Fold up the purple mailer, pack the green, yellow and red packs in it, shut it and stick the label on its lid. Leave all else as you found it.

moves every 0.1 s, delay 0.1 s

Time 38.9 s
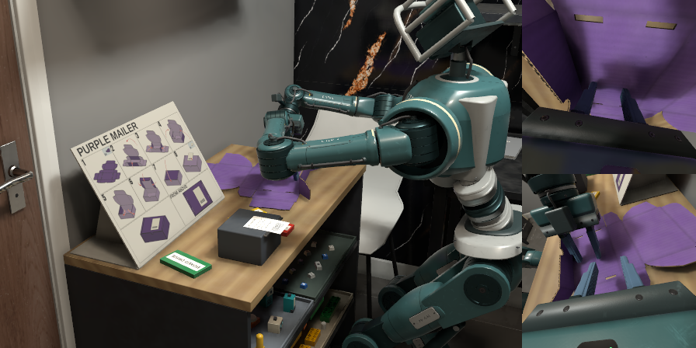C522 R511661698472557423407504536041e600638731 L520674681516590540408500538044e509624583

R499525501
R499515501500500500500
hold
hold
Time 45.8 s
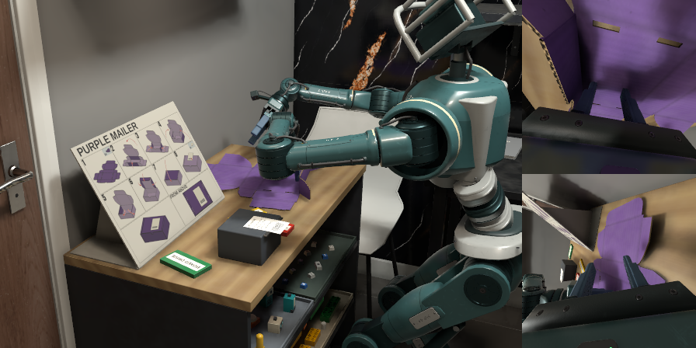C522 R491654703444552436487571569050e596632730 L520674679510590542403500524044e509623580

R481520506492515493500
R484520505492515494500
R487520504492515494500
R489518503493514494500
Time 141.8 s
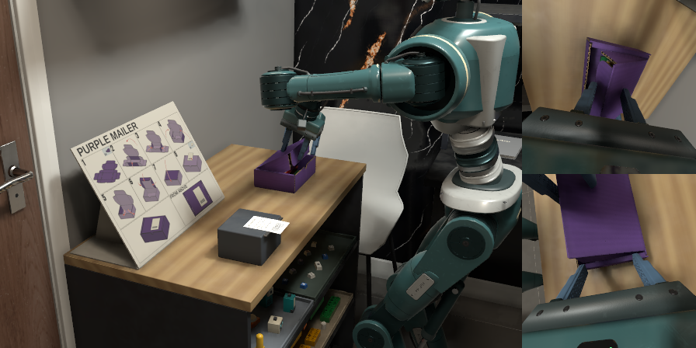C522 R528663699477584451409499541082e614609737 L522653673472593522414465537041e510586592

L500511500504500510500
L504510498502500504500
L509507496498500495500
L512506495495500489500
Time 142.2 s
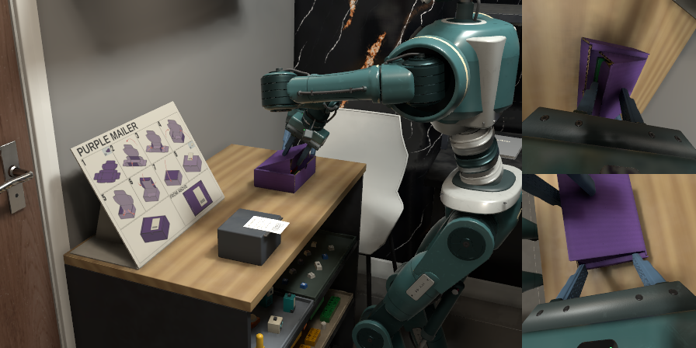C522 R528663699477584451409499541082e614608737 L522657673460588527419453535039e511588594

L511506496494500488500
L509507497496500490504
L508508497
L506509497
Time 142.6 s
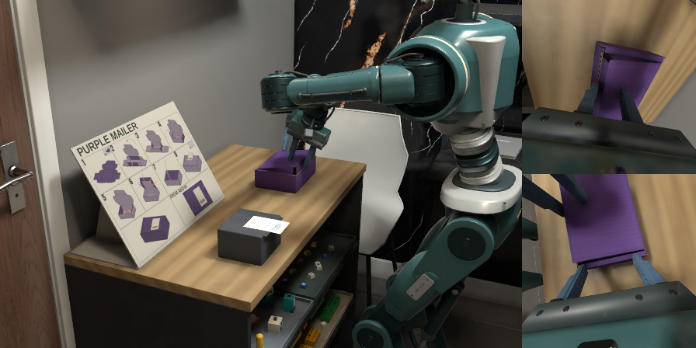C522 R528663700477584451409499541082e614608737 L527659671474594521413468538039e511589593

L506510497
L505510498
L502509499499500500497
L500507500
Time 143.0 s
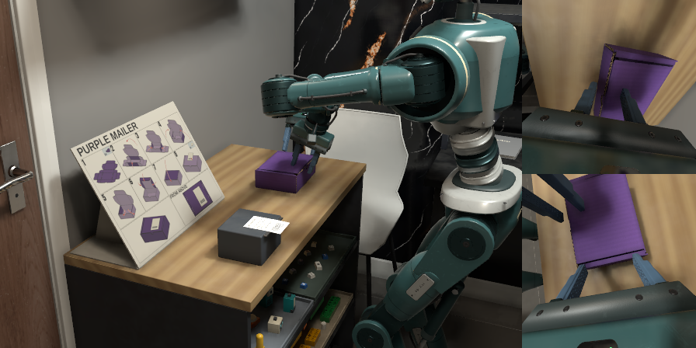C522 R528663700477584451409499541082e614608737 L529662670475595521413469538043e511591593

hold
L500503501500500499500
hold
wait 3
R503494505 L502487500497498499505
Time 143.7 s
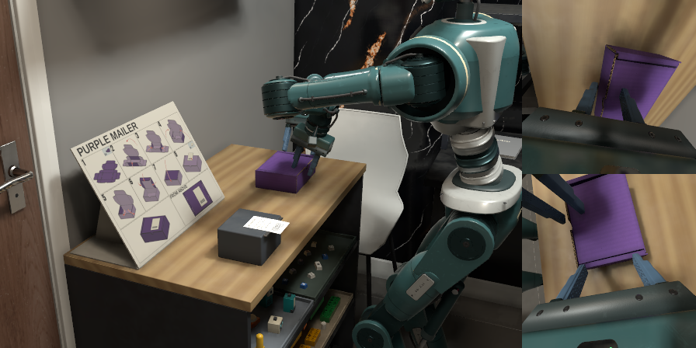C522 R528663699477584451409499541082e614608737 L529664670475595520413469538041e511592593

R505477510 L503471499494497499500
R503458511501501502500 L503458499494497500500
R503452507 L503455498496497500500
R502454503 L502458499497498500500
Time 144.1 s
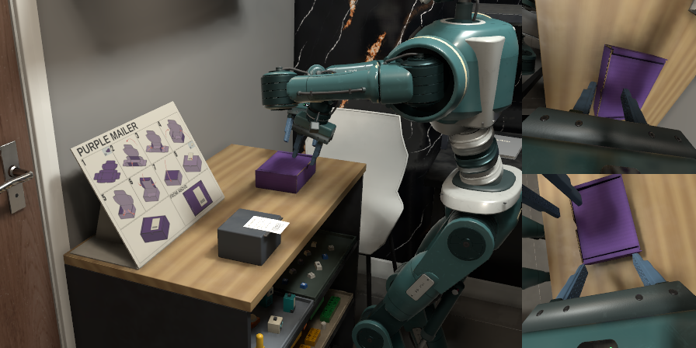C522 R530654703476585452409498542082e617604740 L530654669475596513412472537046e511586596

R501460501 L500464500
R500476500 L500478500
hold
hold
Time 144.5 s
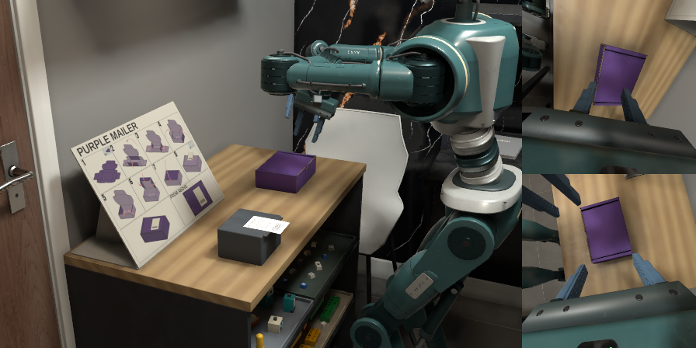C522 R530638704476585453409497542082e617597742 L531639669475596510411472536046e511578596

hold
hold
hold
B497500505
B488498519
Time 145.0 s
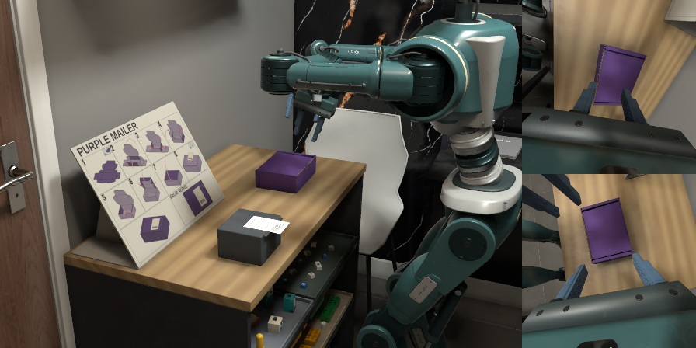C522 R530638704476585453409497542082e617597742 L531639669475596510411473536046e511578596

B476496537
B467495550
B465495553
B470495546
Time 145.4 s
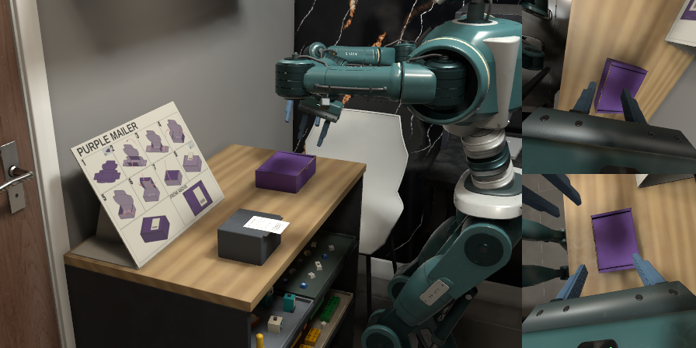C522 R530638691481585450405497533082e613597738 L535639656474596508408473527046e522578582

B481497530
R499501502 B493499512
hold
hold
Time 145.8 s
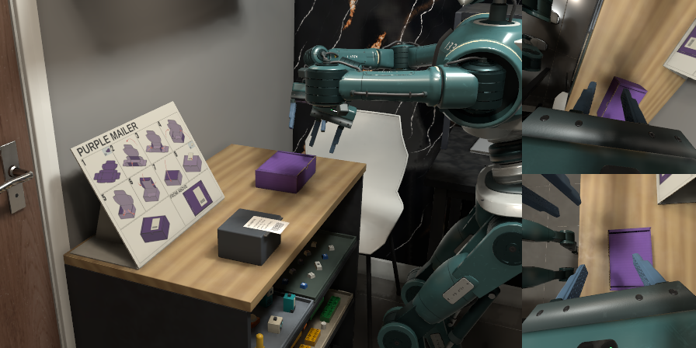C522 R533638678485585449403497523082e610597733 L540638644473596505406472518046e534578569

hold
hold
hold
R495506517500496501460 L496503483502503502488
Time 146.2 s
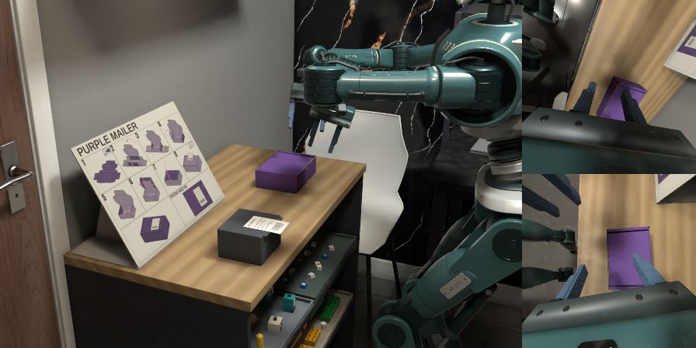C522 R532638679485585449403497524082e610597733 L539639645473596505406472519046e533578569

R490512535500491502460 L491507465503507503500
R487515545500489502460 L488509454504509504500
R487515546500488502460 L488509453504509505500
R488514545500489502460 L489509453504509505500
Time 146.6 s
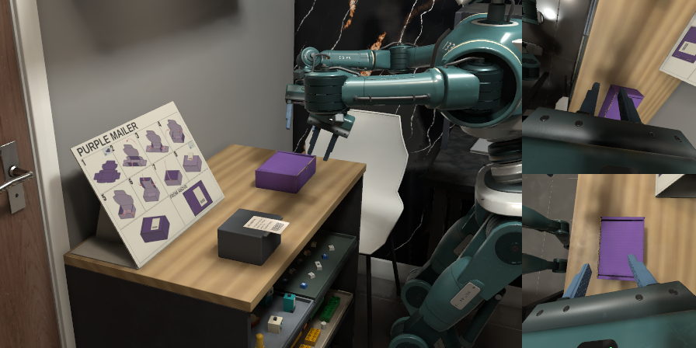C522 R528642691489584447401495513062e608598732 L536641632470595512409468525034e533579554

R489513540500490503460 L489509453504509505500
R490510532501492502460 L489509452504508505500
R493507525501494502465 L488509451504508505500
R496504513500496501500 L488509452503509506500e538500442
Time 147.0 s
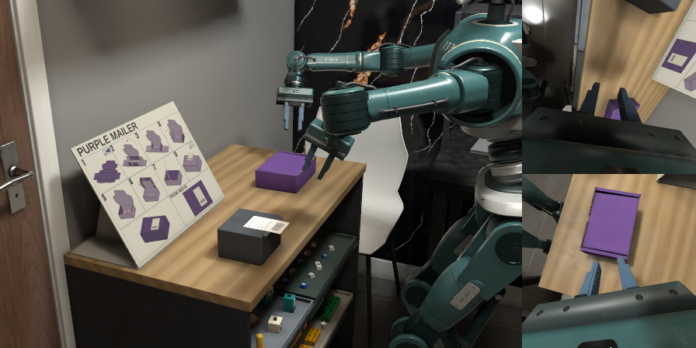C522 R524648709494584446400492498026e601597727 L531645611464591522416458535034e541580526

L489509451503509506500e545498444
R500500500501500500500 L488508453504508506500e549498450
L488509452503508507500
R500500500 L488509452503508507500
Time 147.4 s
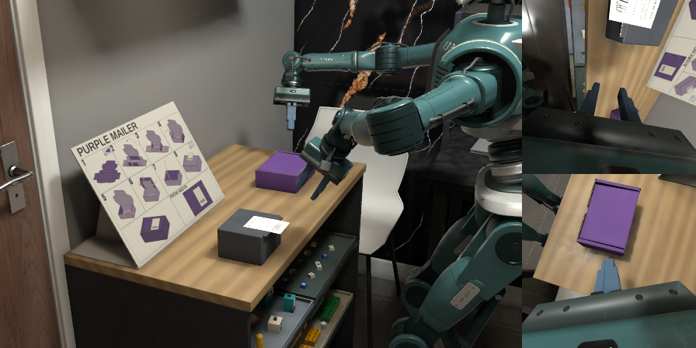C522 R523649712495584445401491495000e598596725 L526649590459586532425449543034e561580501

L488509451503508507500
L488508452503508507500
L489508455503508508500
L490507460502506507500
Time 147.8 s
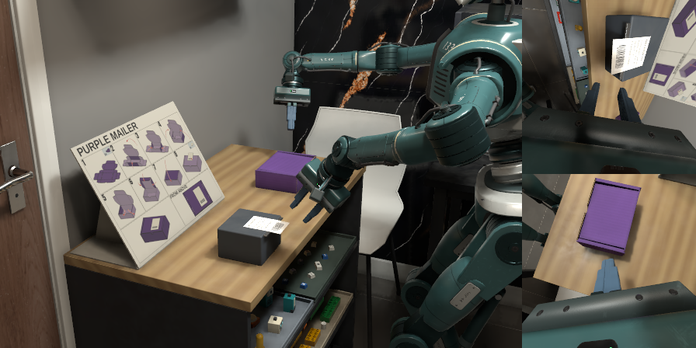C522 R523649712495584446401491495000e598596725 L520652569455579541437439549034e582579488

L492505468502505505500
L495503482501503503500
L498501494
hold
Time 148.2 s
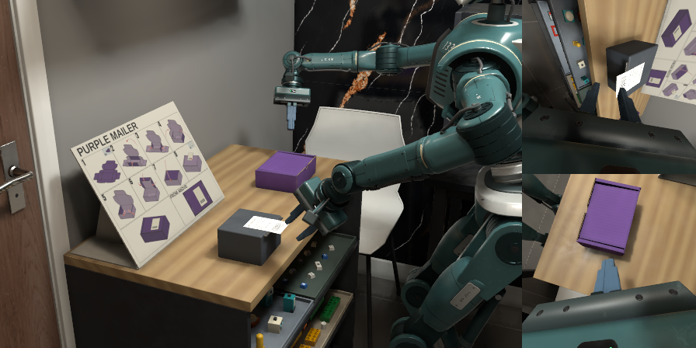C522 R523649712495584446401491495000e598596725 L517655556452574546446433551034e592577485

hold
L495505507
L489509513
L486509515
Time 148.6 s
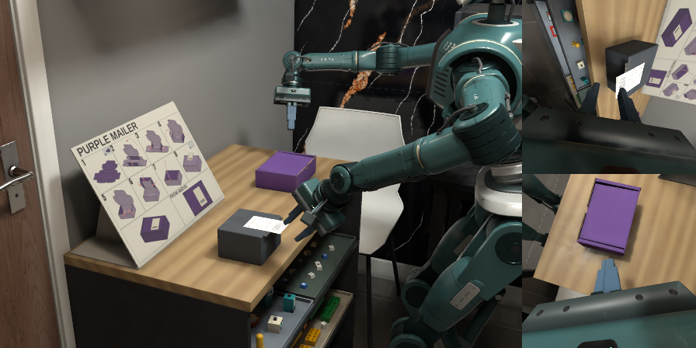C522 R523649712495584446401491495000e598596725 L516656558452574546446433551034e590577486

L485506515500499500500
L486503514
L487500513
L492492507
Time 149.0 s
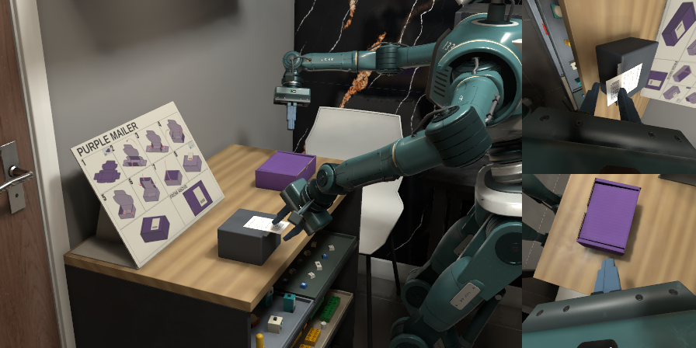C522 R523649712495584446401491495000e598596725 L509658564451574546445433551034e580580489

L499486501
L502489499
L501496500
hold
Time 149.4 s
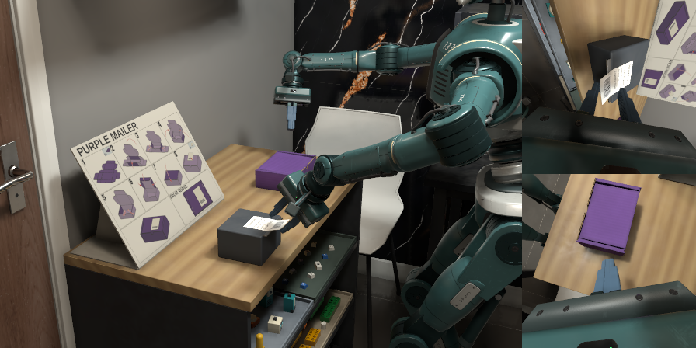C522 R523649712495584446401491495000e598596725 L509654565451574546445433551034e580579489

L500500499500500500466
hold
hold
L499500501
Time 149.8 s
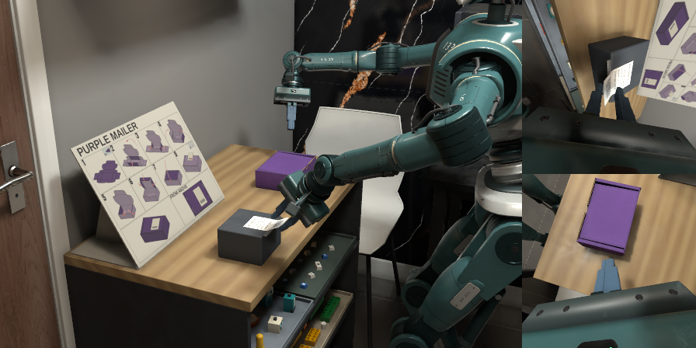C522 R523649712495584446401491495000e598596725 L509654564451575546445433551018e581579489

hold
hold
hold
hold
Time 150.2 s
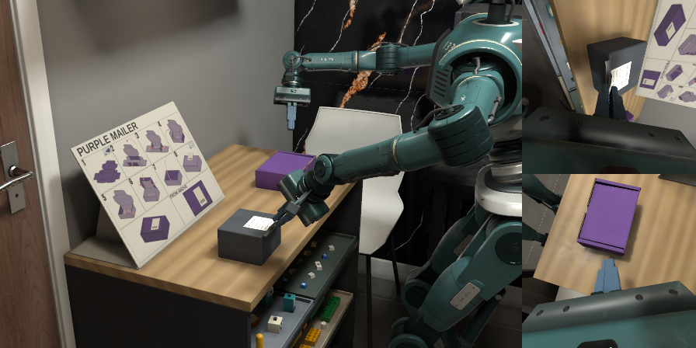C522 R523649712495584446401491495000e598596725 L508653564451574546445433550004e581579489

hold
hold
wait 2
L500496503
L500487503
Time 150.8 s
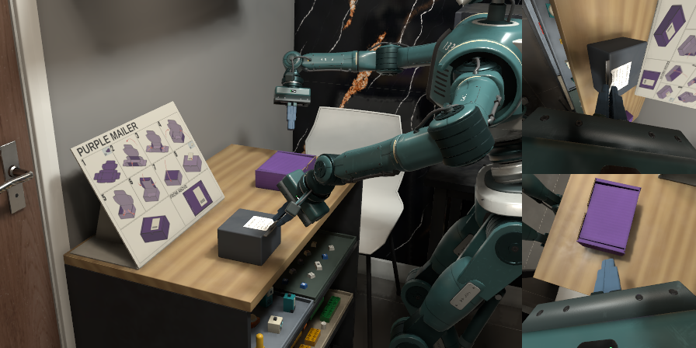C522 R523649712495584446401491495000e598596725 L508653564450574546445432549004e581579489

L499475504
L499470506
L499468516
L500472530500499500500
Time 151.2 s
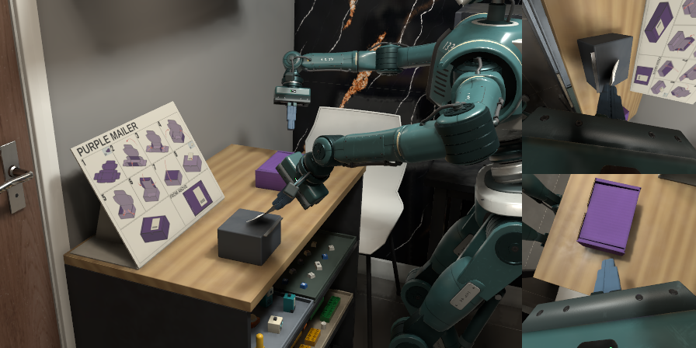C522 R523649712495584446401491495000e598596725 L508642566451574546445433550000e583578488

L502484543499498500500
L505496550499497500500e458500521
L506502553500497500500e453499528
L506502553500497501500e453499534
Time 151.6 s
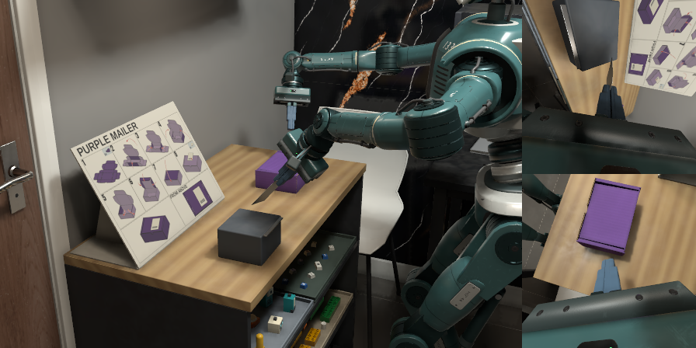C522 R523649712495584446401491495000e598596725 L509637585450575543443434549000e572578494

L506503553500497500500
L506502553500497500500
L506502554500497500500
L506503554500497500500
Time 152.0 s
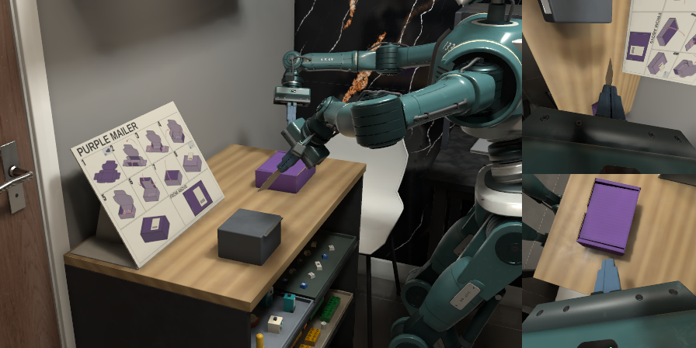C522 R523649712495584446401491495000e598596725 L512638609448575541442434547000e552579510

L506503553500497500500
L506502553500497500500e475507555
L506502553500497501500e480505558
L506502553501498501500e486506557
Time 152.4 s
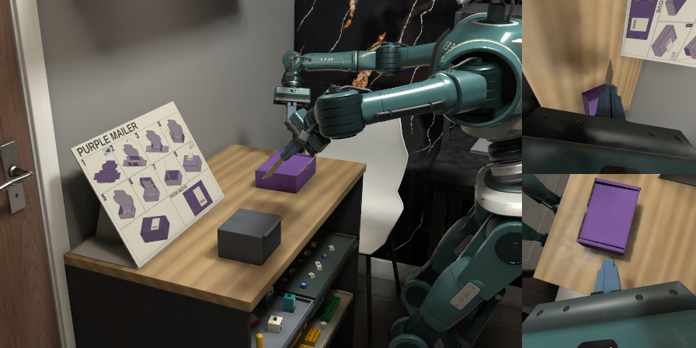C522 R523649712495584446401491495000e598596725 L515639632446575539439434544000e538583534

L507503553501498500500e491507557
L507502553500497500500e495506558
L506502553500497501500e500506558
L506502554500498501500e504505555
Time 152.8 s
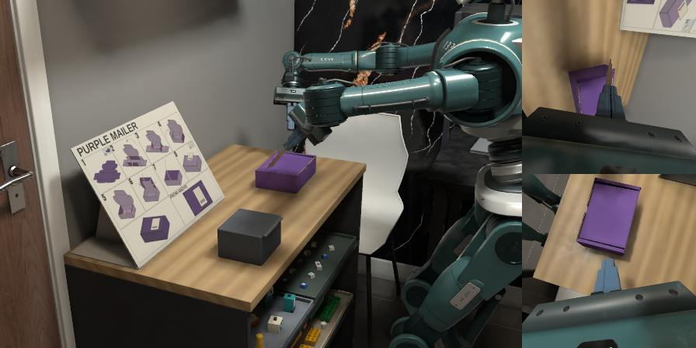C522 R523649712495584446401491495000e598596725 L517640652445575537438434542000e534585559

L506502553500498500500
L506501551500497500500
L506501546501498501500
L504502538501498501500
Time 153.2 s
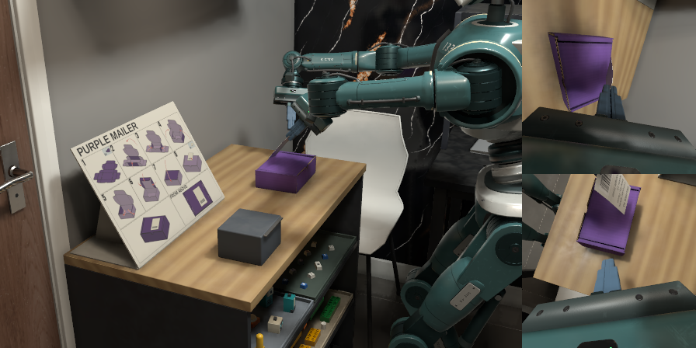C522 R523649712495584446401491495000e598597725 L521641678443575534436434539000e537588583

L502501522
hold
hold
L499500499
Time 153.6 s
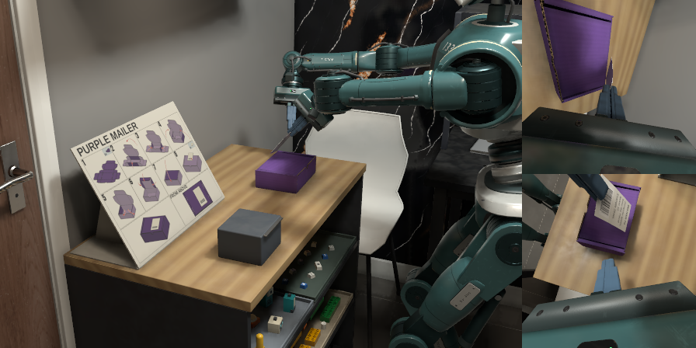C522 R523649712495584446401491495000e598597725 L522641686442574533436433537000e541589594

hold
hold
L499500500
L498500500
hold
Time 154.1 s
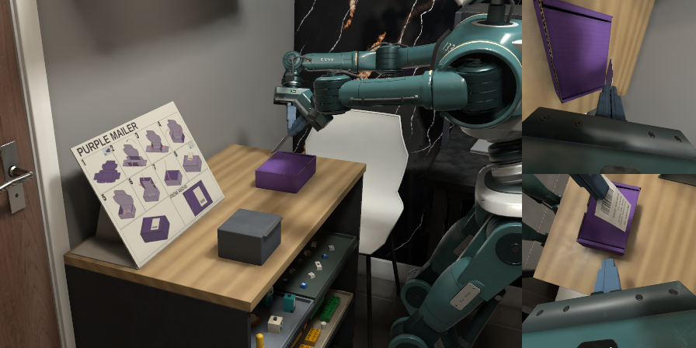C522 R523649712495584446401491495000e598597725 L521641686442574534436433537000e541589594

hold
hold
L504509495500503500500
R499501498 L507518491500505500500
R494504486 L508521491500504500500
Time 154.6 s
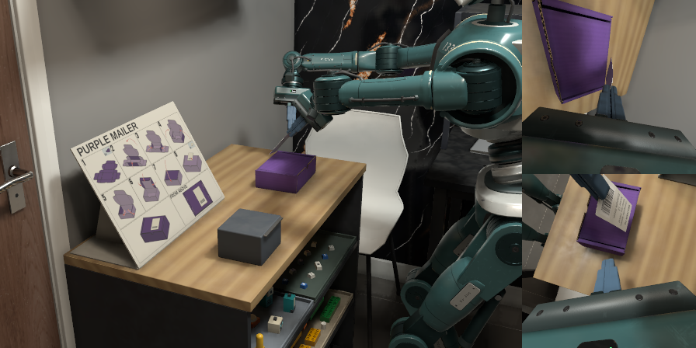C522 R523649712495584446401491495000e598597725 L522643685443574535437433538000e541589592

R489507473500499500500 L509522493
R485509464 L509523495
R484510462500499500500 L508523496
R487512463500499500500 L506520498
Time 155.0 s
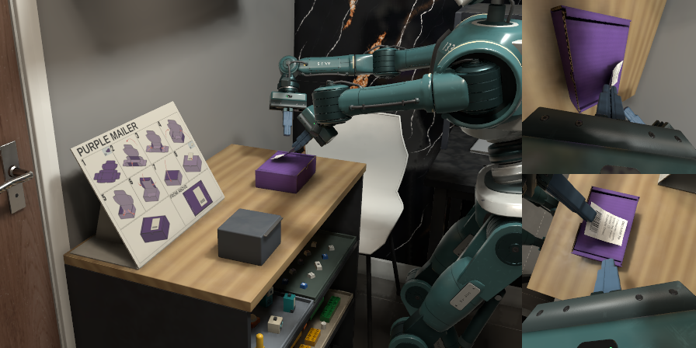C522 R519652702496584446401491494000e595598721 L525652682444574537438433541000e541595590

R490514466500499500500 L505517499
R495516475 L503510499
R499517484 L502506499
R500517493
